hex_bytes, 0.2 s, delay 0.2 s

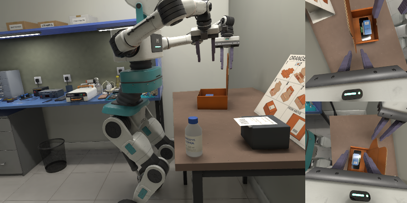R 279 61 1128, 13 92 38, 95 -1 -30, 60. L 410 120 1199, -10 96 -25, -95 -2 31, 35. Base. Camera 303, -2 23 97, 100 8 0

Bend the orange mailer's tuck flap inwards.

8539FD74280080080087880080180080C8057F5FFF800800800
